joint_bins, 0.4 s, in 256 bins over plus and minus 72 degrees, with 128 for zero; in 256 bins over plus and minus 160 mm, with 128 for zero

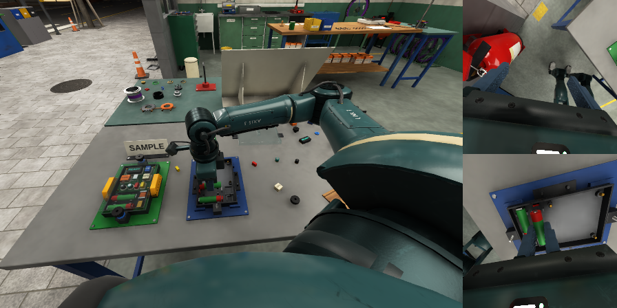R joints 78 50 -87 120 -99 89 10, 379 -182 56, -1 -1 -100, 86 -50 0, 17. L joints -24 119 26 97 116 -86 19, 421 416 237, 0 0 -100, 0 -100 0, 110. Torso joints 394. Base. Head -37 44. Camera 95 -49 476, 58 -43 -69, -60 -80 0

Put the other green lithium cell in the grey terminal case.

128 128 128 128 128 128 128 0 128 128 128 128 128 128 128 255 128 128 128 128 128 128
